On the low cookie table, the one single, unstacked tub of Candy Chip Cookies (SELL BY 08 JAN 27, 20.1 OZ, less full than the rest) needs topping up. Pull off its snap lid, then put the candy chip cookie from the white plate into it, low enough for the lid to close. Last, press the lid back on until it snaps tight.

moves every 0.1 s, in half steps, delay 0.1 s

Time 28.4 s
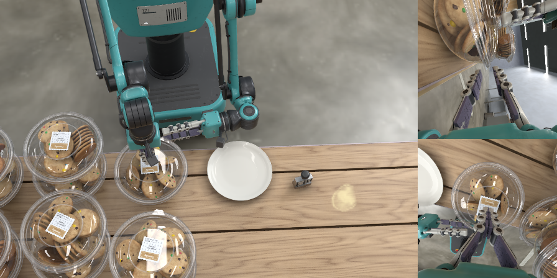C562 R457819403500600500401500486000e430723501 L469838433403500475500400500028e519760500

R500508502
R500520502
R500528502
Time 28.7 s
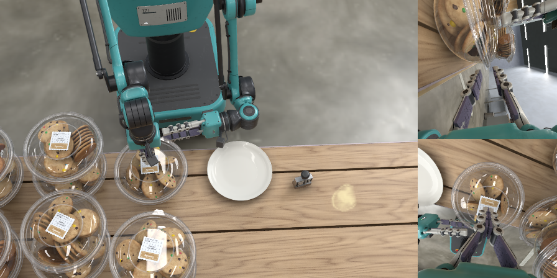C562 R457820403500600500401500486000e430723501 L469838433403500475500400500028e519760500

R498526502
R498522502
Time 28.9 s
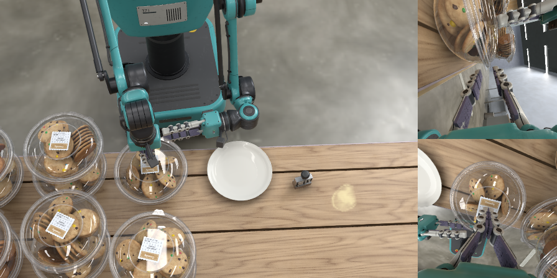C562 R457822403500600500401500486000e431724500 L469838433403500475500400500028e519760500

R498520502
R500520500
